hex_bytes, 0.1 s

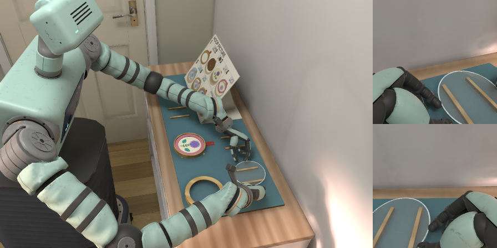R 209 855 637, -7 67 74, 99 15 -5, 10, tips 13 24 105, 12 56 106, 5 37 63. L 196 857 753, 1 68 -73, -99 -11 -11, 9, tips 12 -23 104, 13 -55 105, 5 -37 62. Base. Camera 884, 1 68 73, 100 -1 0

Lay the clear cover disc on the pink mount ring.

84E7A47F980D83B7F2E1B80080080080080080080080080080C8507AA80683B809E15800800800800800800800800800800800800
